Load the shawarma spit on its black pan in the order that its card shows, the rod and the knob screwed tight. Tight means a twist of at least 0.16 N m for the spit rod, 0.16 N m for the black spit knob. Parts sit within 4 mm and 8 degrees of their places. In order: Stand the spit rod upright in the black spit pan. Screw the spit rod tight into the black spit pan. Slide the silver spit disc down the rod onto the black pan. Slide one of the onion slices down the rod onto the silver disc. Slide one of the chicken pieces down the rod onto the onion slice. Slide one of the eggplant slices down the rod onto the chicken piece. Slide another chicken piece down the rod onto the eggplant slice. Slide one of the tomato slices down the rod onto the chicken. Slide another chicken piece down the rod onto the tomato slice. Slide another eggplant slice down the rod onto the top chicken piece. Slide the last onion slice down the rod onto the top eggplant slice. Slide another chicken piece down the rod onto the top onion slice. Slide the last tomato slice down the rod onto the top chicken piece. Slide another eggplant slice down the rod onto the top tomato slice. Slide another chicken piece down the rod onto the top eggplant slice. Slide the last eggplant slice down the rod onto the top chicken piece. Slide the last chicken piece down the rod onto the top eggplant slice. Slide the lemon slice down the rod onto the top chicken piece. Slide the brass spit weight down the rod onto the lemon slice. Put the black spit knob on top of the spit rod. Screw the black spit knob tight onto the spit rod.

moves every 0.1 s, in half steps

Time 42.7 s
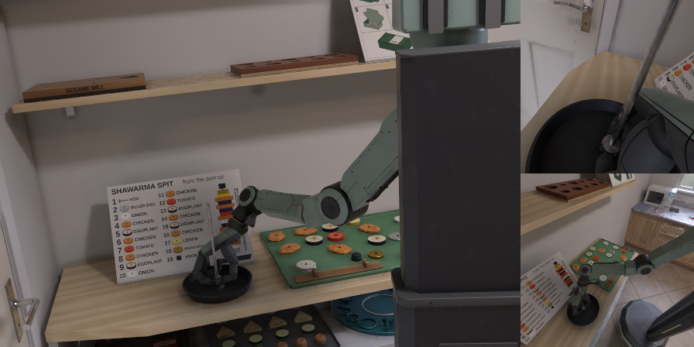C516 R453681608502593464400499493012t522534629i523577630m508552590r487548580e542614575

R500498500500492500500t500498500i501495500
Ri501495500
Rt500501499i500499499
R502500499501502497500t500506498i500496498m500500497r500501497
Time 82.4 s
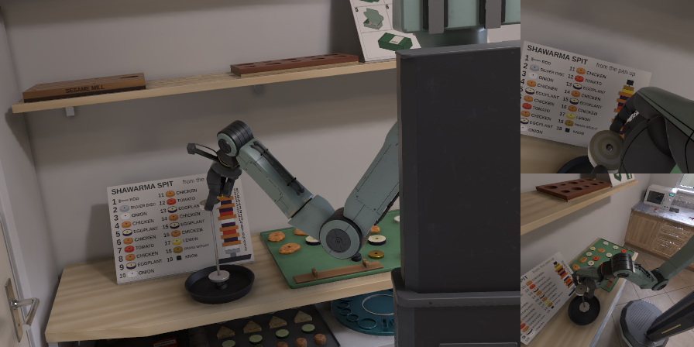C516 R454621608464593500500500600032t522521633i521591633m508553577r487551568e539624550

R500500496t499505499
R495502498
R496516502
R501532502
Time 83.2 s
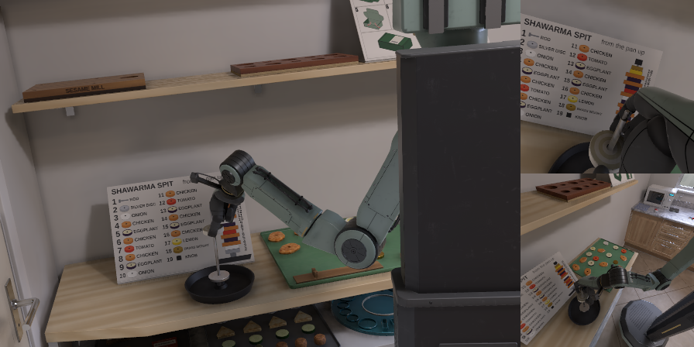C516 R454643608465594500500500600032t521521633i521592633m508553577r487551568e547629546

R500600500
R500600500
R502598499
R502590499
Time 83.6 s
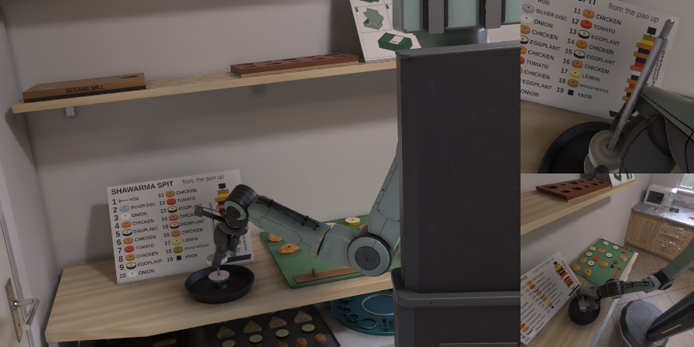C516 R454662608465594500500500600032t521521633i521592633m508553577r487551568e554632543

R500568500
R500540500t501503499i500497499
R502516499t500501500i500499500
R502502499t500500501i500500501
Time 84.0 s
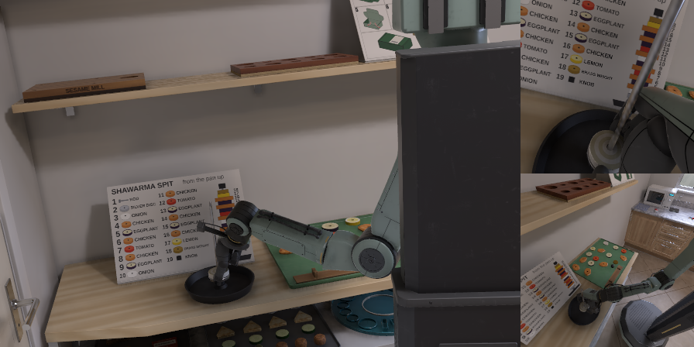C516 R454673608464593500500500600033t521521633i521592634m508553577r487551568e556633542

R500494500t499499502i499501502
R500492500t498500502i500501503
Rt499499503i500501503
Rt499497506i499502505
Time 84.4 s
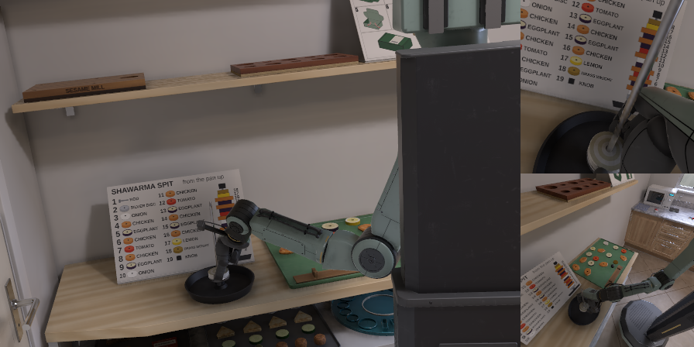C516 R454671608464593500500500600035t519519636i521594637m508553577r487551568e556633542

Rt500495508i499503507
Rt500496505i499503505m500500503r500499502
Rm500499507r500498506
R513498501m500500507r500497508
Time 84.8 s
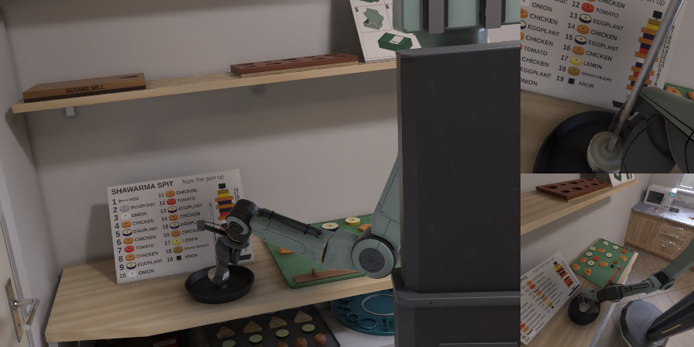C516 R454671608464593500500500600041t520515642i519598643m508552582r487550572e556633542

R529494501500498500500m500500507r500498508
R553488509m500500506
R574484524500496500500r500500503
R579486545498490501500r500500502
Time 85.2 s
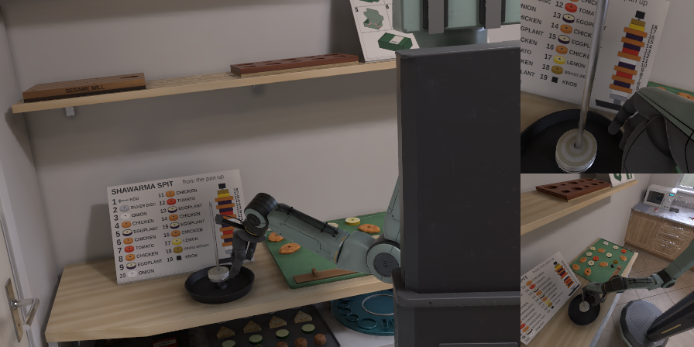C516 R467669612464593499497500600041t519515642i519598643m508552589r487548579e564636540

R571490564498486501500m500500501
R565492575500486500500
R563492580502484499500
R562494583502484499500
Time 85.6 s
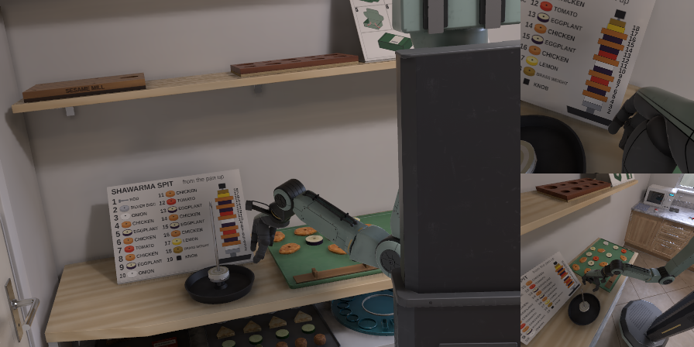C516 R482667629465593494485500599041t519515642i519598643m508552589r487548580e570637543

R561492581500484500500
R561492581500484500500
R562492583502484499500
R561494581502484499500
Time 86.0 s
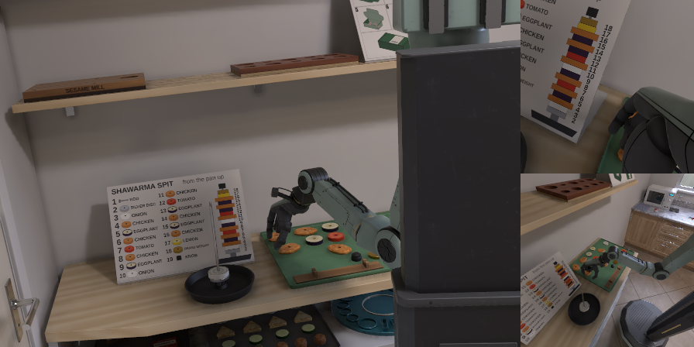C516 R496665647466593490472500596041t519515642i519598643m508552589r487548580e572635552

R560494579500486500500
R559502575500486500500
R552510569502486499500
R538514549502490499500
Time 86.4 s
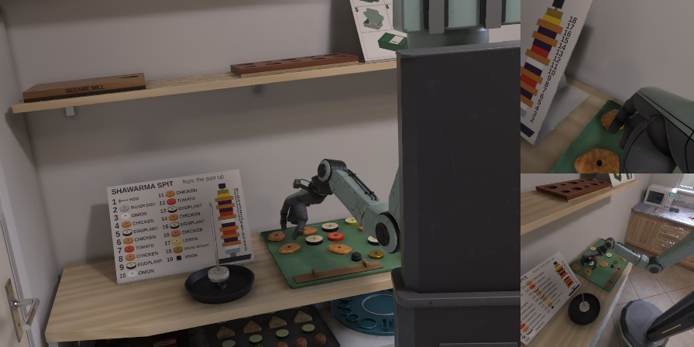C516 R508666663467593486461500592041t519515642i519598643m508552589r487548580e573631565

R523512530500494500500
R509506511
hold
hold
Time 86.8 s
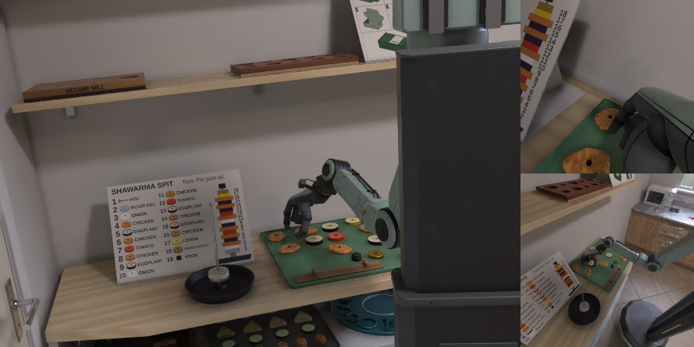C516 R510668665467593485459500591041t519515642i519598643m508552589r487548580e574630568

R500500500
R500502500
R497514497
R491528495
R486540493
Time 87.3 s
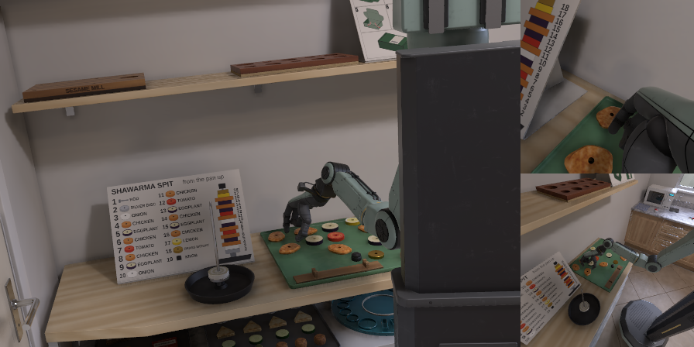C516 R509671664467593485459500591041t519515642i519598643m508552589r487548580e574630567

R484546492
R487542495
R490532496t500502497i500498497
R492520497t501505492i501495492
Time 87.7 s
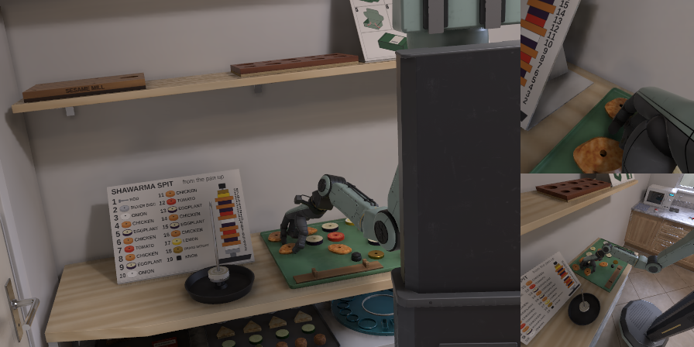C516 R506680663467593485459500591040t520515641i519597643m508552589r487548580e573630566

R497512497t501505492i501495492
R497512499t502504492i502496493
R497510499t500502501i500498501m500500499r500500499
Rt500503502i500496502m500500496r500500497
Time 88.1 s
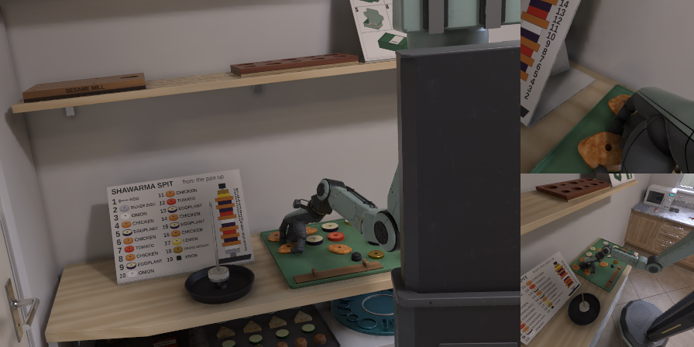C516 R505682663467593485459500591033t521520633i521592634m508552589r487548579e573630566

Rr500500496
Rt500504499i501495498m500500496
Rm500500496r500500497
R500506500m500500496r500500497
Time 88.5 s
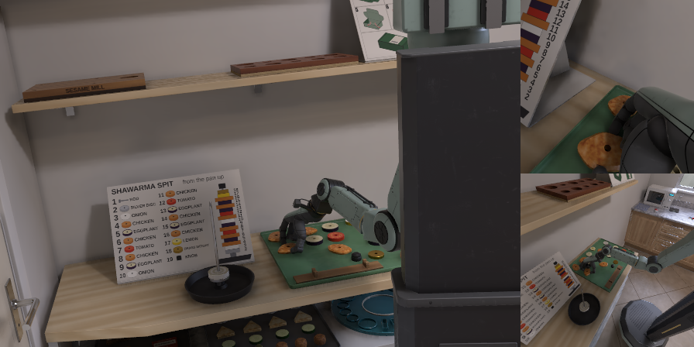C516 R505682663467593485459500591032t521520634i521591636m508552585r487548576e573630566

R502492499
R504472500t499504500i500497499m500500496r500501497
R501444497502502499500
R494422490500504500500m500500497r500501497
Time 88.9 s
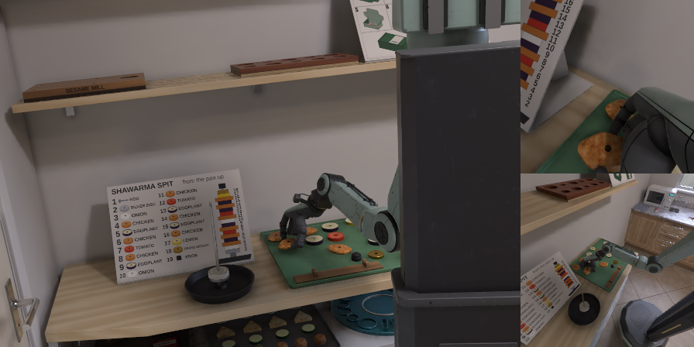C516 R505678663467593485460500592032t520520634i521591635m508553580r487549572e573631565

R478414472500508500500m500501498r500501497
R464412459500510500500
R454414452500510500500
R451416449497510499500t501504499r500501499
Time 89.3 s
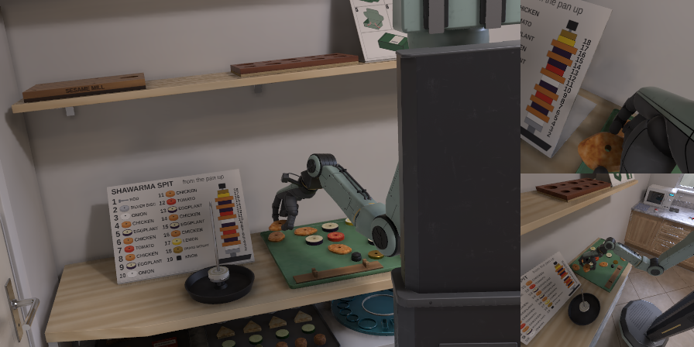C516 R499656655466593489467499594033t520521634i521591635m508554577r487550569e570632562

R451418449497512499500
R452418451498512501500
R451418449498510501500
R449416450500510500500
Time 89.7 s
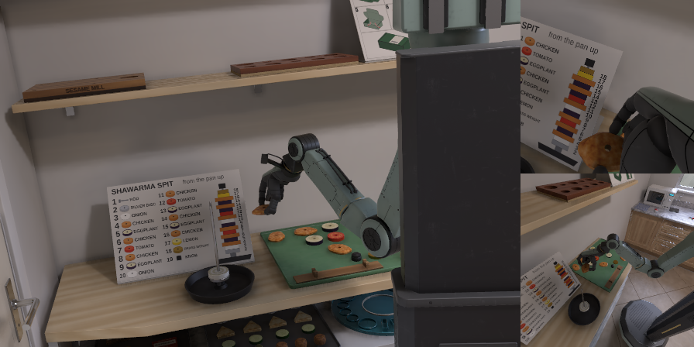C516 R488639644465593492476500597033t521521634i521591635m508554577r487551568e564630561

R449416450500512500500
R448418448497512499500
R444424443497512499500
R440434438500512500500
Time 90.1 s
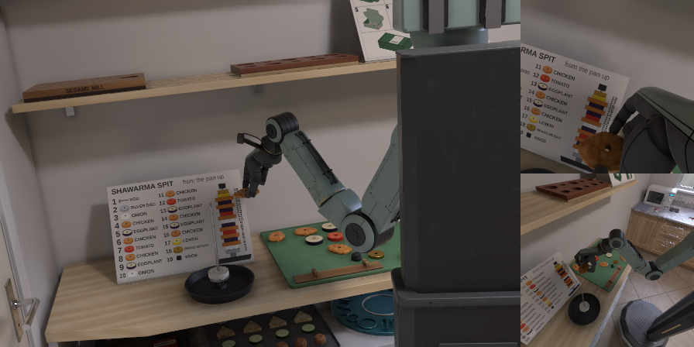C516 R477621632464593495486500599033t521521634i521591635m508554577r487551568e552626561

R434452430500512500500
R430470425497512499500
R430488425497512499500
R437500431500510500500
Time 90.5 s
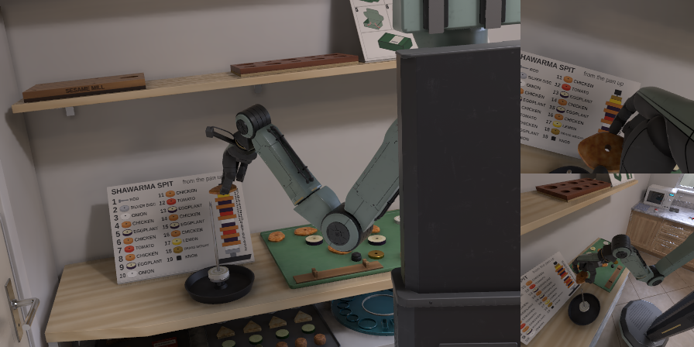C516 R462614616464593498496500600033t521521634i521591635m508554577r487551568e540622556

R454506450500506500500
R472504468500504500500
R488500486
hold
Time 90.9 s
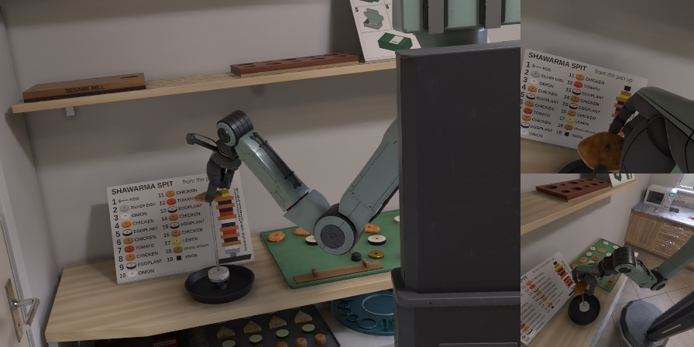C516 R455615608465593500500500600033t521521634i521591635m508554577r487551568e536621551

hold
hold
R500510500
R500518500
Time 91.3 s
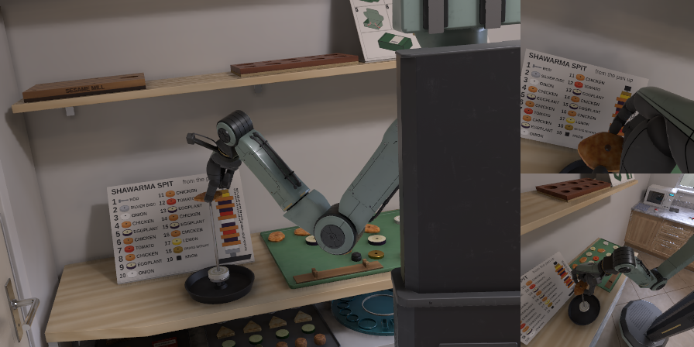C516 R454616608464593500500500600033t521521634i521591635m508554577r487551568e536622551

R500524500
R502528499
R501520502
hold
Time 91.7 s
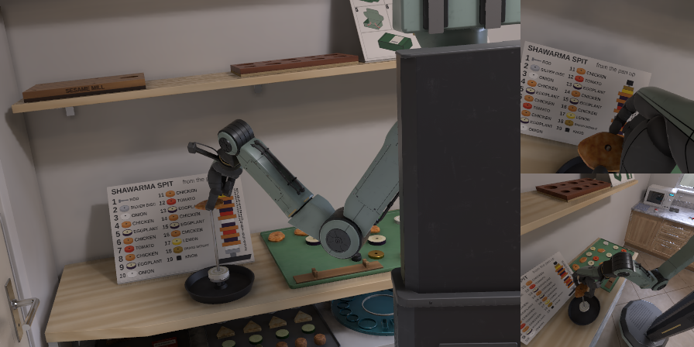C516 R455621609464593500499500600033t521521634i521591635m508554577r487551568e539624550

R502500499
R505500496
R500502496
R495504498
